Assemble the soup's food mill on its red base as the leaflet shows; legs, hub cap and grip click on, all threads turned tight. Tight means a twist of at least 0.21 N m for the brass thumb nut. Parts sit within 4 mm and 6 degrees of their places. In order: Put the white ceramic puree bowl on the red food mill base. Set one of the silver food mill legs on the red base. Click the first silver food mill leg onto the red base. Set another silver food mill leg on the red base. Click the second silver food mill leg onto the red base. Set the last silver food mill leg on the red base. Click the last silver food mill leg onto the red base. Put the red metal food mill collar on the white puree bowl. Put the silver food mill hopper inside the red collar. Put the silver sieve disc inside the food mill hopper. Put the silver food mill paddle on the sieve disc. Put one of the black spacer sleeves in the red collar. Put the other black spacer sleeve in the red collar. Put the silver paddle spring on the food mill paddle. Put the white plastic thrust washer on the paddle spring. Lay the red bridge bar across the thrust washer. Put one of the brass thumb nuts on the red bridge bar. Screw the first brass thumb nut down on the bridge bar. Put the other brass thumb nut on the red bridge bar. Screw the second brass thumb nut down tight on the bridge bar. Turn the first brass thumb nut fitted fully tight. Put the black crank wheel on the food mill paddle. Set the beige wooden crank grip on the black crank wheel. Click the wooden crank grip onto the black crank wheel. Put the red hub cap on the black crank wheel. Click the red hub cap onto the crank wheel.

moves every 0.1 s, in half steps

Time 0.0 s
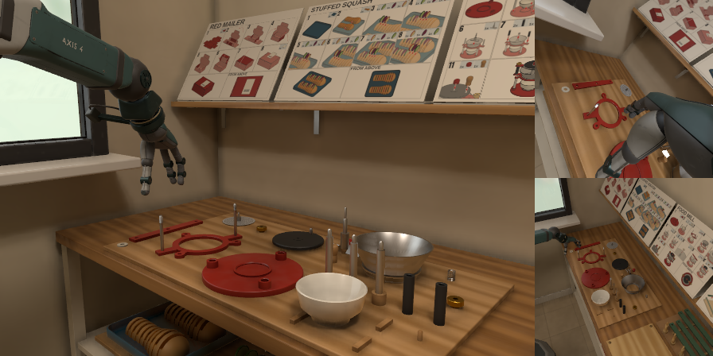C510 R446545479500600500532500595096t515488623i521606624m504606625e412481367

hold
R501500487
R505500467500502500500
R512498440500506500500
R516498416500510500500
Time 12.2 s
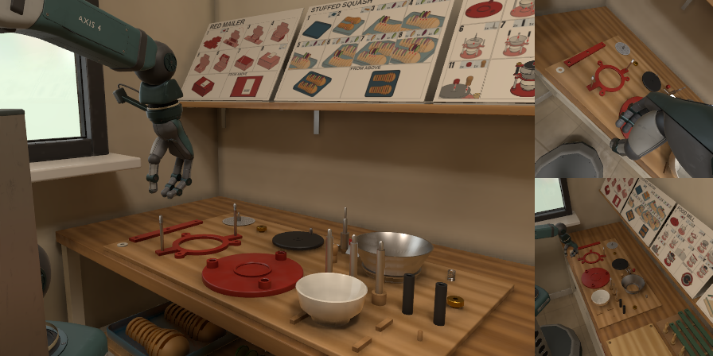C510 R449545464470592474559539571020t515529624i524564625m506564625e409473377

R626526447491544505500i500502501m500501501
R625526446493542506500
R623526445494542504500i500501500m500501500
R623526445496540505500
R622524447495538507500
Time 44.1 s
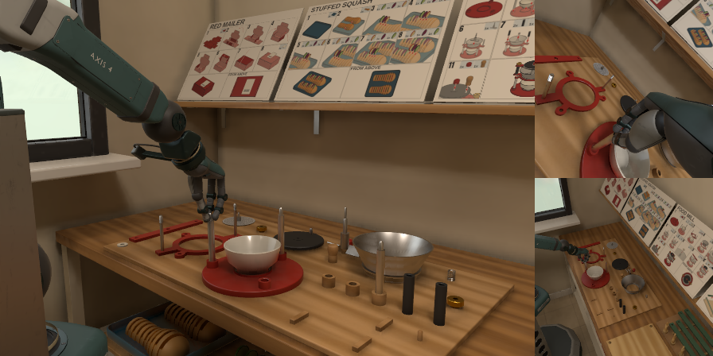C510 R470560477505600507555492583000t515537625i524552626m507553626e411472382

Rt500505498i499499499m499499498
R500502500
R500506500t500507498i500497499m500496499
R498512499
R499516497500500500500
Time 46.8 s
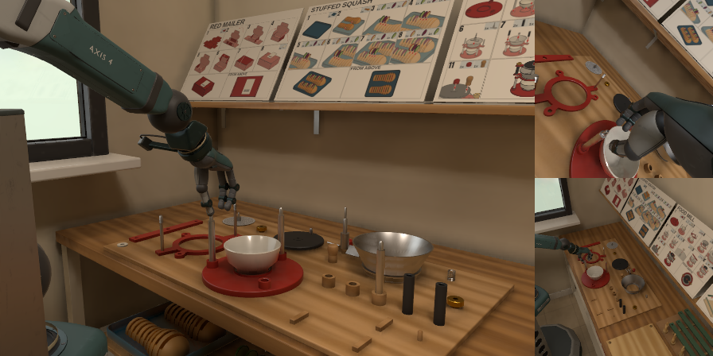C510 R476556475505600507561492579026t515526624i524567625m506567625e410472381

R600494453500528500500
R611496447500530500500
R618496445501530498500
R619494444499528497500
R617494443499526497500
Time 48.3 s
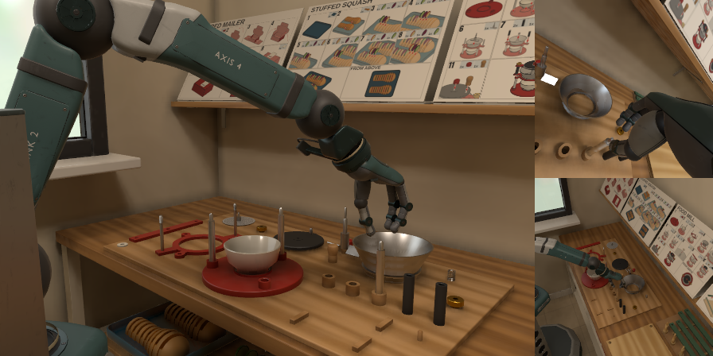C510 R550557441508600503594491534026t515526624i524567625m506567625e442477397

hold
hold
R499516497
R499532497499498497500
R500544500
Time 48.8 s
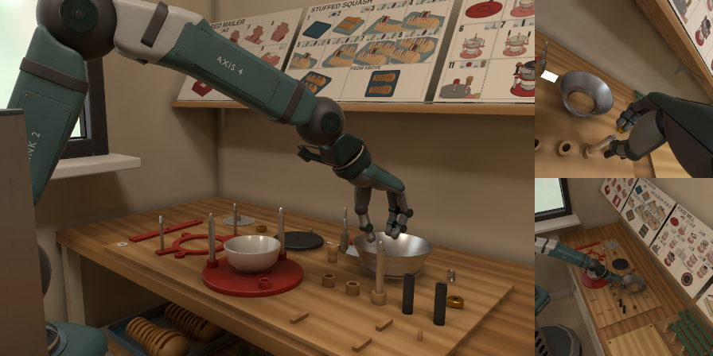C510 R550560441509600503593491534026t515526624i524567625m506567625e443477398

R500550500500500500500
R500542500
R500528500
R500514500
hold
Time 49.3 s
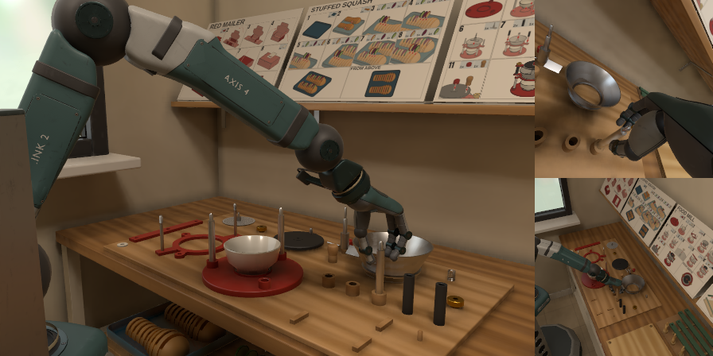C510 R550569441509600503593491534026t515526624i524567625m506567625e446479399

hold
Rt500505500i500496500m500495500
hold
Rt500505500i500496500m500495500
Rt500504500i500496500m500495500
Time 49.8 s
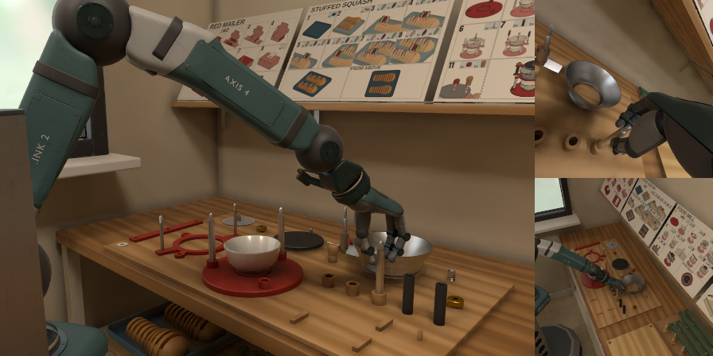C510 R550570441509600503593491534016t515531624i524563625m506562625e446479399

Rt500504500i500496500m500495500
Rt500504500i500496500m500495500
Rt500504500i500495500m500495500
Rt500504500i500495500m500495500
Rt500499500i500495500m500501500
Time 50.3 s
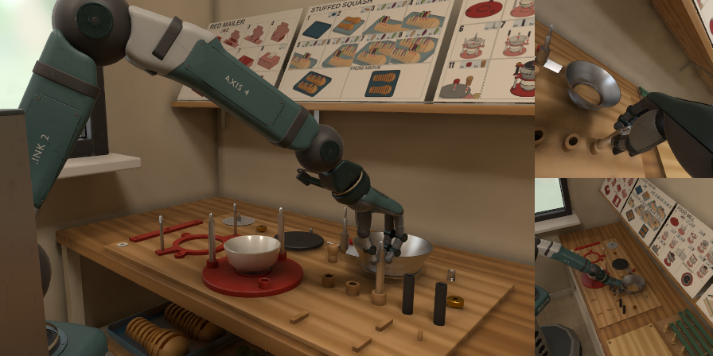C510 R550570441509600503593491534007t515534625i524557626m506556626e446479399

Rt500505498i499499499m500498498
Rt501511496i499497498m500496497
Rt501513496m500494498
Ri499496498
Ri499495498
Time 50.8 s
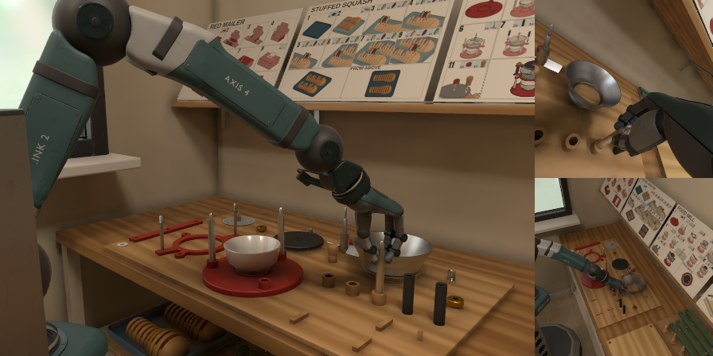C510 R550570441509600503593491534006t515536624i524557625m507556625e446479399

hold
Rm499494497
hold
R500496500t501511496
R500484500t501512496i499494498
R500470500
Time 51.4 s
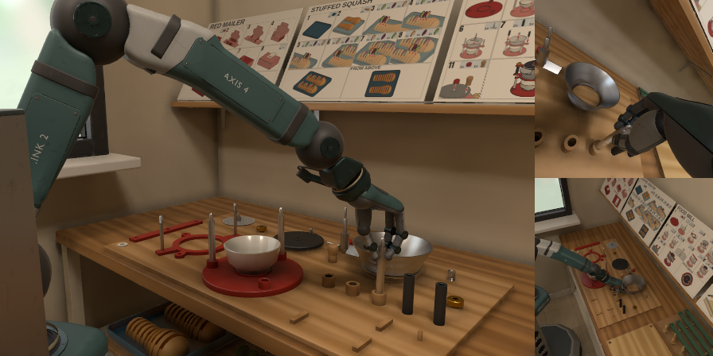C510 R550568441509600503593491534005t516536624i524557625m506556625e446478399

R500462500i498494498
R496460500t501512496
R481464505500498500500
R459472509500496500500t501513496i499493498m500494497
R433484515500492500500t501514495m500493497
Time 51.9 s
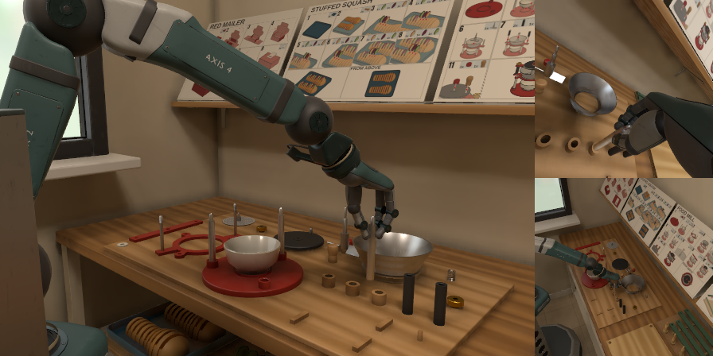C510 R544559442509600503593491536005t516537624i524558625m506556625e439476397

R409492520500488500500i499492497
R395494523500486500500
R388494525499484502500
R384496527499482502500
R387496526499482502500
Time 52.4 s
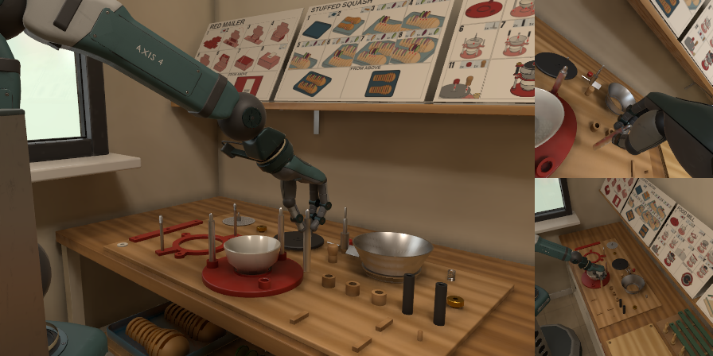C510 R515557448509600504586490550005t516537624i525557625m507556625e419472390

R399500525501484503500
R415508523501486503500
R443520517499488502500
R469526511
R489518506
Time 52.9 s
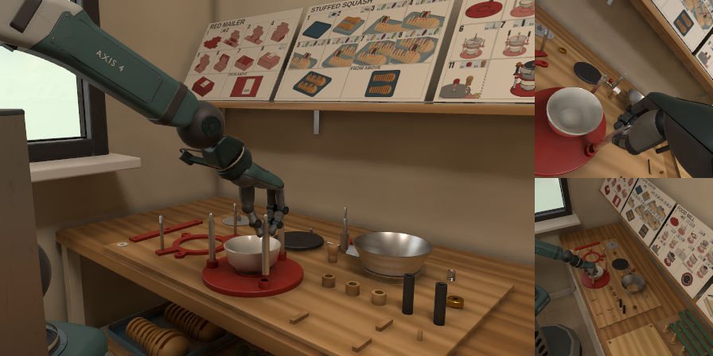C510 R499561451508600505581491558005t516537624i525557625m507556625e409472383

hold
hold
R499500502
R499502502500500500500
R500504500
R501508498
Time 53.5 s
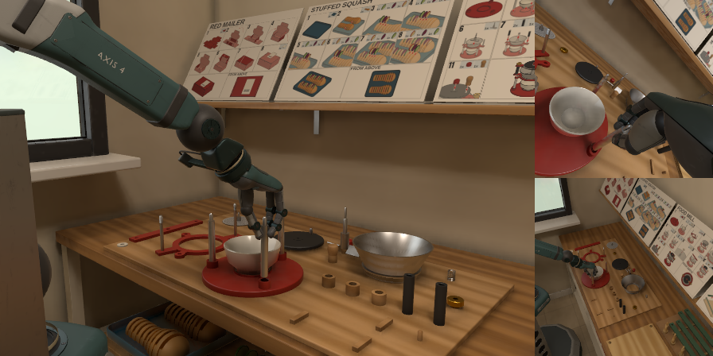C510 R499562451508600505581491558005t516537624i525557625m507556625e409472384

R501512498
R500516500
R500518500
R498516499
R498510499
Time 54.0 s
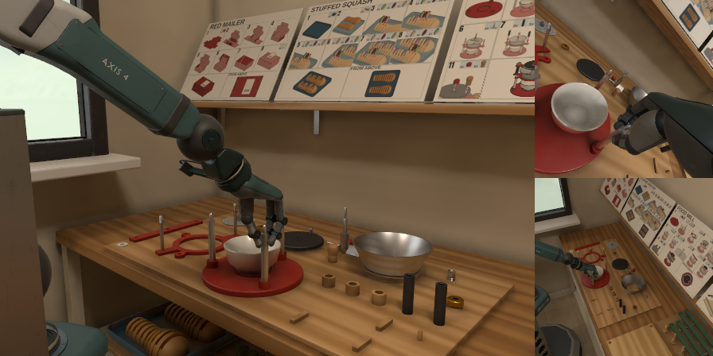C510 R498566451508600505581491558005t516537624i525557625m507556625e411472385

hold
hold
hold
Rt501507498i499496499m499497498
Rt500501500i500499500m500499500
Rt500498500i500502500m500502500
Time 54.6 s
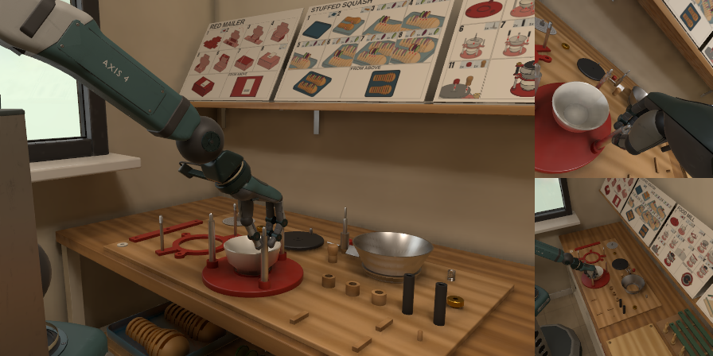C510 R498566451508600505581491558006t516536624i525558625m506556625e411472385

Rt500496500i500504500m501504500
Rt500496500i500505500m500505500
Rt500497500
Rm500504500
Rt500499500i499501500m500503500
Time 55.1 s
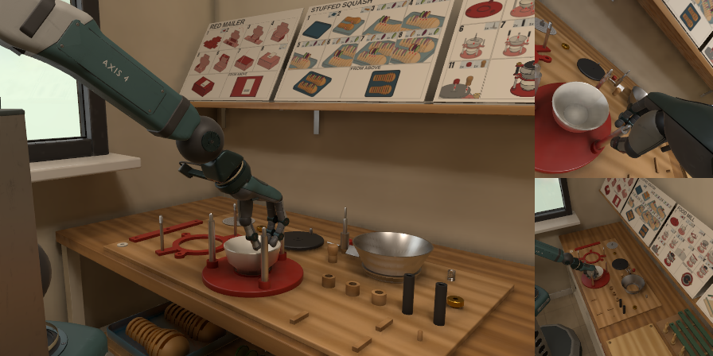C510 R498566451508600505581491558016t515531624i525563625m507562625e411472385

R500494500t500499500
R497482501
R497474501
R498474499
R500482500
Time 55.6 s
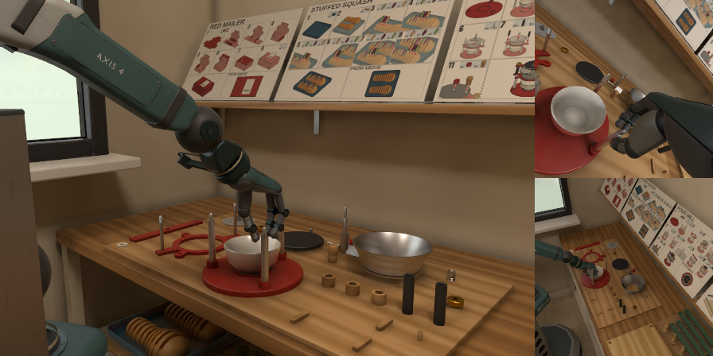C510 R498562451508600505581491558018t515531624i524563625m507564625e409472383

hold
hold
Rt500504500i500495500m500495500
hold
Rt500504500i500495500m500495500
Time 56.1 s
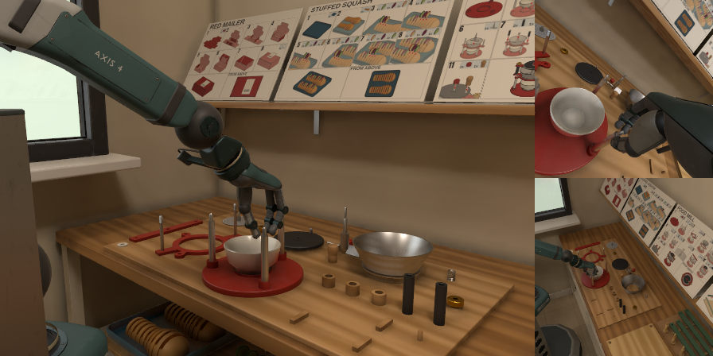C510 R498561451508600505581491558012t515533624i524560625m507560625e408472383

Rt500504500i500495500m500495500
Ri500495500m500495500
R500498500t500504500i500495500m500494500
Rt500504500i500495500m500494500
Rt500502500i500499500m499498499
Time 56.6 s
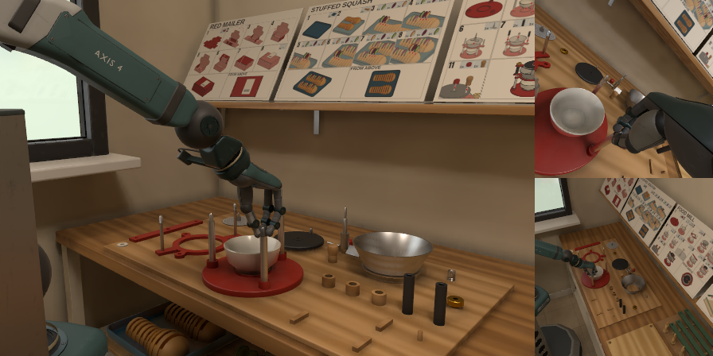C510 R498561451508600505581491558002t516536625i524553626m507554627e408472383

Rt500505498i499498499m499497498
hold
R500502500t500507498i499496499m500495498
R500506500t500505499i500497499
R500512500
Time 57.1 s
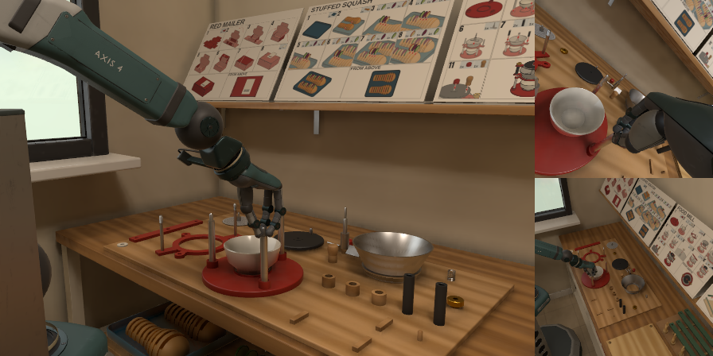C510 R498561451508600505581491558000t516538624i524551625m507554626e408472383

R498516499t500506498
R498520499
R496524498t500507498i499498499
R496528500i499497499m499494497
hold
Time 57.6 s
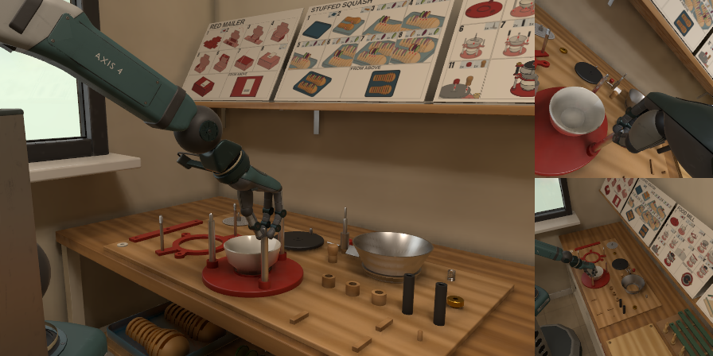C510 R498562451509599506581489558000t516539624i524552625m506555626e409472383

R496526500
hold
hold
R497512501
R499498502m500494498
R499498502t500502499i499501500m500497498
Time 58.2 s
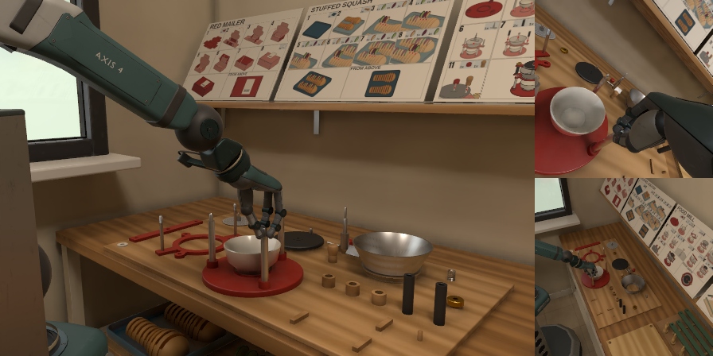C510 R498562451508600505581491558000t515539624i524551625m506555627e409472383

R499498502t500495500i500508500m500504498
Rt500491501i501512501m500509499
Rt500490501i500513501m500509500
R500500500i500507500
Rt500497500m500502500
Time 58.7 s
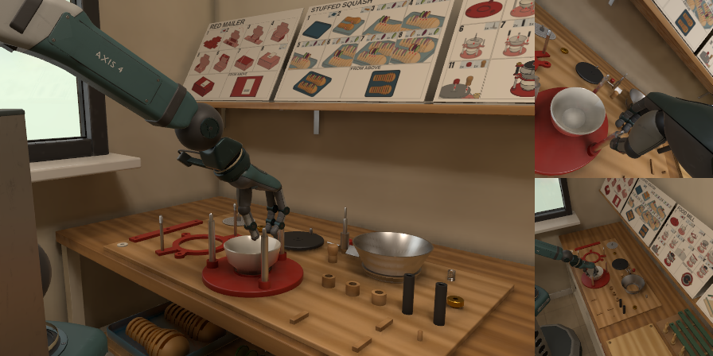C510 R498561451507600505581491558021t515529625i524565626m506565626e409472383

hold
hold
R500492500
R500486500
R500490500
hold
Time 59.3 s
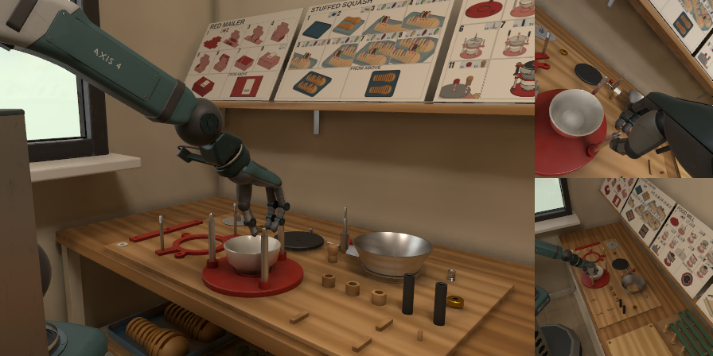C510 R498559451508600505581491558021t515529624i524565625m506565625e408472383

hold
hold
Rt500496501i500506502m500496498
Rt500483502i498520503m499485486
Rt500469501i495532501m499479468
Rt500465498i495532497m500486460
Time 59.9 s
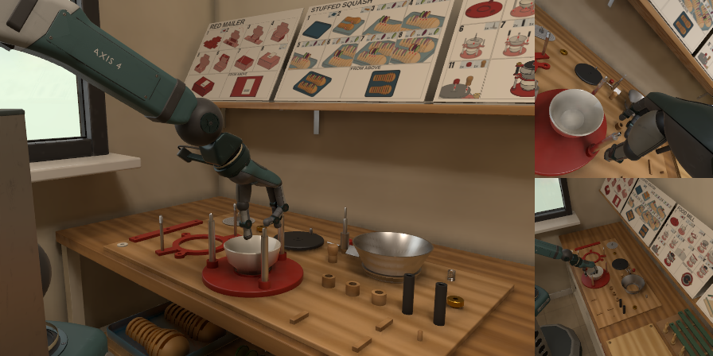C510 R498559451507600505581491558046t515507627i521591628m505546602e408472383

Rt500474496i494521495m501494465
Ri495510497m501500482
Rm501500492
hold
hold
hold
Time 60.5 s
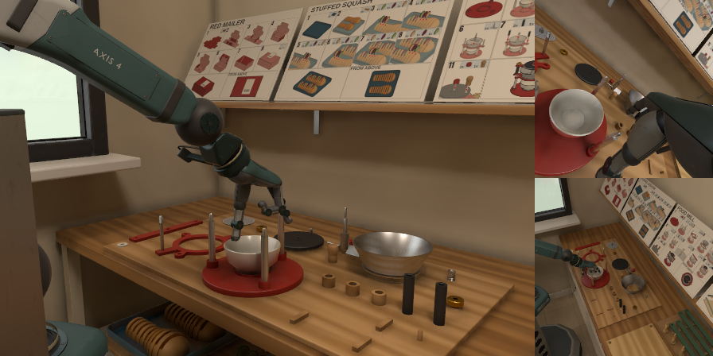C510 R498560451507600505581491558072t515488623i515606624m507544575e408472383

R500496500
R500488500e500488500
R500476500e500474500
R500464500e500464500
R500454500e498460499
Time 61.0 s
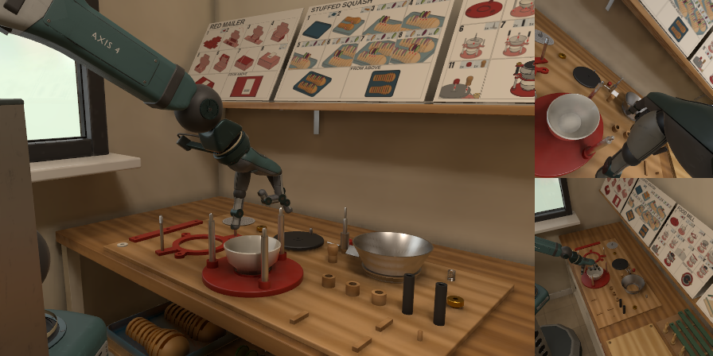C510 R498553451507600505581491558072t515488623i515606624m507544575e408468382

R500448500e496458498
R500454500e498458499
R500456500e500460500
R500460500e500460500
R500462500e500460500
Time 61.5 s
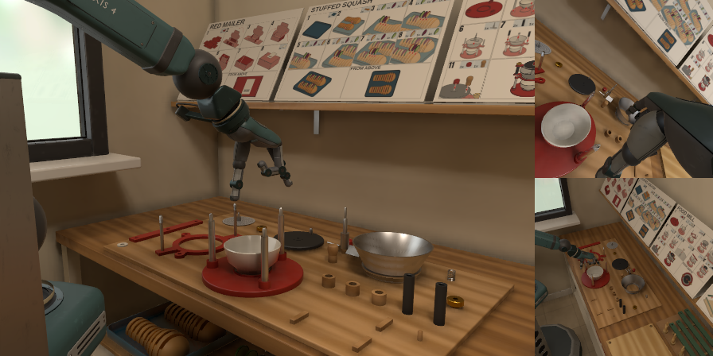C510 R498540451508600505581491558072t515488623i515606624m507544575e407456382

R500462500e500460500
R500460500e500460500
R500460500e500460500
R500460500e500460500
R500460500e500460500
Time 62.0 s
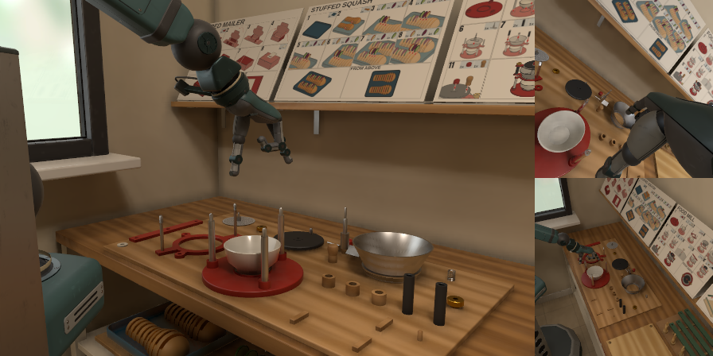C510 R498530451507600505581491558072t515488623i515606624m507544575e407445382

R500462500e502460501
R500462500e502460501
R499464502e502460501
R499470502e505460504
R500482500e505470504
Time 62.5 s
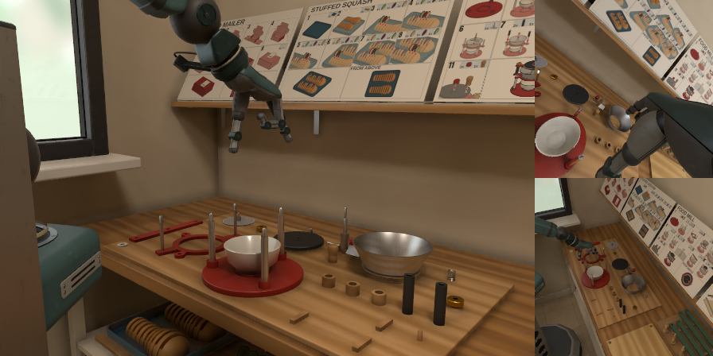C510 R498520451507600505581491558072t515488623i515606624m507544575e408434382

hold
hold
hold
hold
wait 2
R498486510499498502500t500513502i500486502
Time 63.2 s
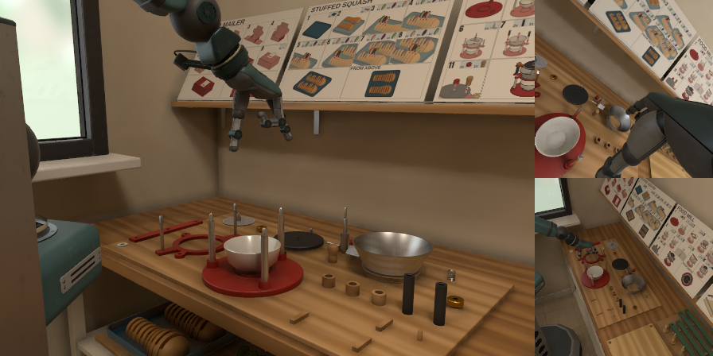C510 R498520451507600505581491558072t515488623i515606624m507544575e408433383

R496474524500498506500t500517500i500482498
R492486551496496514500t500515498i500485496
R485504578493492521500t500510493i500487485
R480518604491492527500t501511486i501489485
R474524619488494530500t501510486i501490489
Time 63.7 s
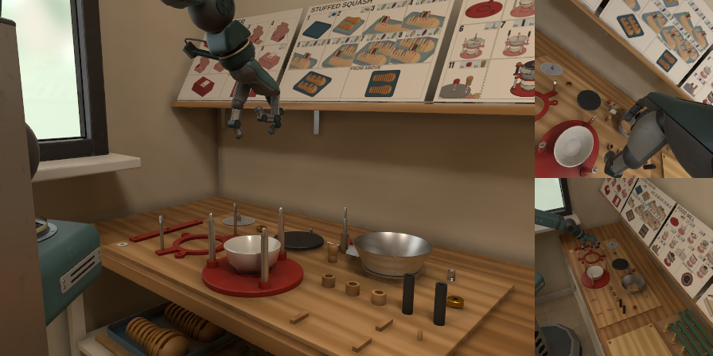C510 R495519467492600500578506562037t516510617i516579612m507544575e418432391

R472526625486494529500t501511489i501490496
R471528627485496526500t501512495i501492499
R471528627483500525500t500503498i500500499m500500499
R469528626481502525500t500503499i500498500
R469530626480502522500
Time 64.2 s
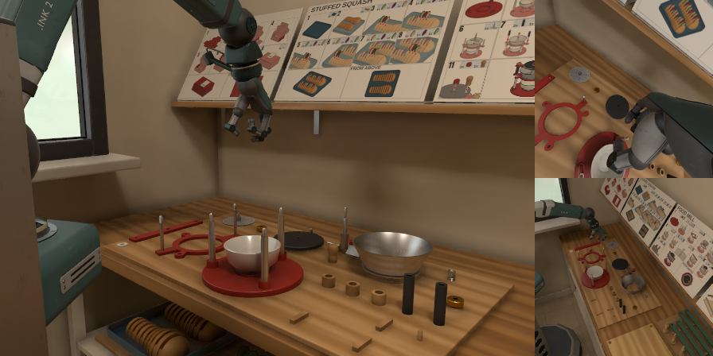C510 R488525497469594486572533561021t517522607i517571607m507544574e437441419

R470532624479504519500
R471538620477504519500t500499500
R475550611479504515500t500502500i500497499m500500499
R482576585483504510500i500499500m500500501
R487598557489504506500i500498499m500499500
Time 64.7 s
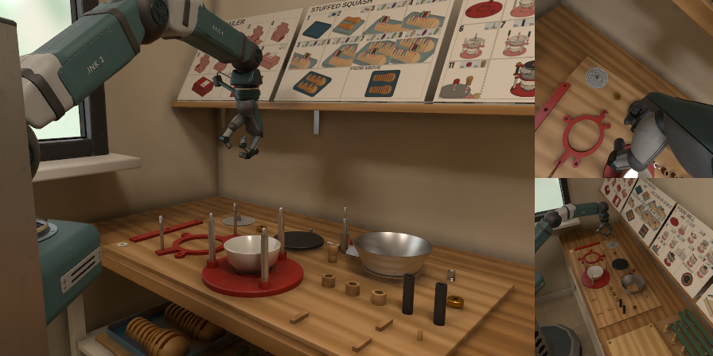C510 R479539529452581467566558548017t517524606i517567608m507544573e447470451

R494606530i500501500m500500501
R498600510500502500500
R499576502
R500550500
R500526500
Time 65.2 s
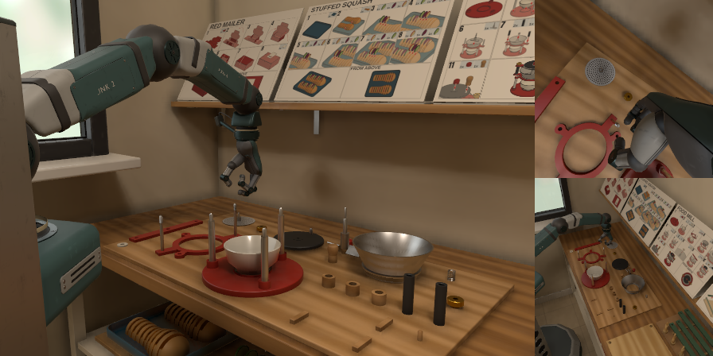C510 R478561533450580465565560545016t517525606i517568607m507544574e449482457

hold
hold
hold
hold
R503516499
R503534499
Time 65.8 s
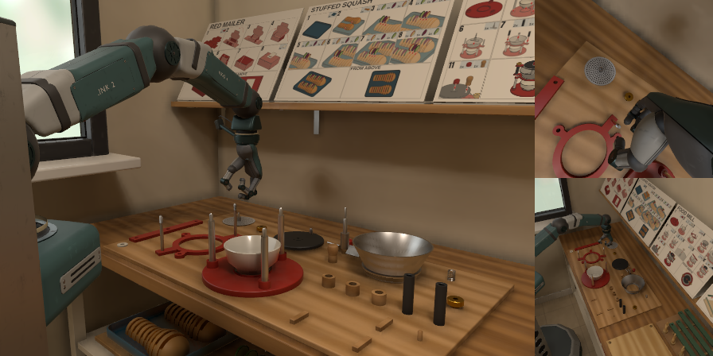C510 R478565533451580466566560546016t517525606i517568607m507544574e449483458

R503550499
R500556500
R500546500
R500532500
R500514500
